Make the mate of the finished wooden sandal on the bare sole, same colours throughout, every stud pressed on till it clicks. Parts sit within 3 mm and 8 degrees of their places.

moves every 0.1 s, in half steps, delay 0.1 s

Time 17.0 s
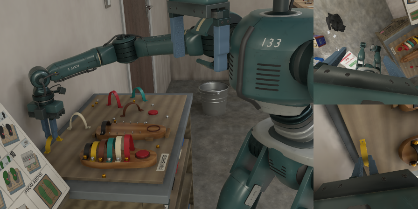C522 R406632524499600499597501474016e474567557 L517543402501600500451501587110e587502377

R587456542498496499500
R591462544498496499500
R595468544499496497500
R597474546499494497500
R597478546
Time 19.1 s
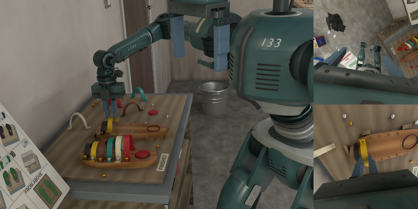C522 R452631546499600498598501482016e510559595 L517543402501600500451501587110e587502377

R499510502
R499510502
R500510500
R501508498
hold
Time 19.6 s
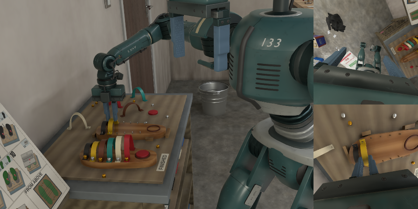C522 R452633547499600498598501482016e509560594 L517543402501600500451501587110e587502377

hold
R500500500500500500510
R500500500500500500507
hold
hold
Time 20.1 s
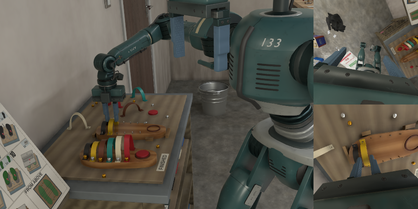C522 R452633546499600498598501482023e509560594 L517543402501600500451501587110e587502377

R500498500
R501482506500502500500
R503466514500508500500
R510460533500518500500e532502516 Le498500499
R518466554500528500506
R521480568500534500500
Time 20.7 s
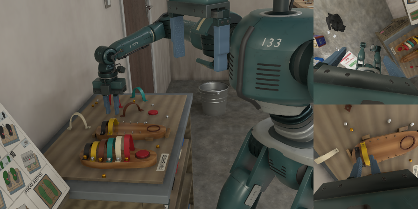C522 R454626553498600498595501470025e516559597 L517543402501600500451501587110e587502376

R522492573501536498500
R522500573501538498500
R523506574500538500500
R523512574500538500500
R522514576500538500500
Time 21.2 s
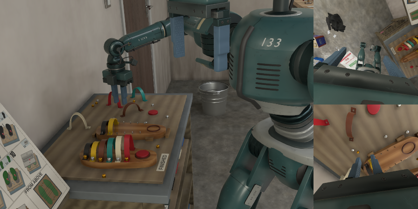C522 R460626573499600499580500439029e530557602 L517543402501600500451501587110e587502376

R520518572500538500500e536502507
R523520572500538500500e539504506
R519522562500532500500
R516522553500526500500
R511524535500518500500
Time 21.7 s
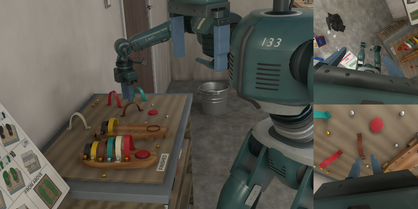C522 R465632590499600498557499418029e538557603 L517543402501600500451501587110e587502376

R507524519501510498500
R503524507
R500522500
R500514500
R500506500
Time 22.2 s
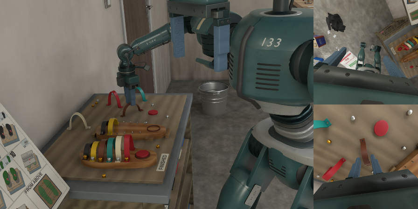C522 R466637593500600499553499415029e537557603 L517543402501600500451501587110e587502376

hold
hold
R500500500499500502483
hold
R500500500500500500500
hold
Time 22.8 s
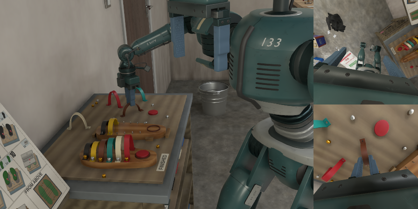C522 R466637593499600498553499415017e537557603 L517543402501600500451501587110e587502376

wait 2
R499498497
R498486489500494500500
R497474479500488500500
R494460461500480500500e500502500
R492454445500474500500e496504500
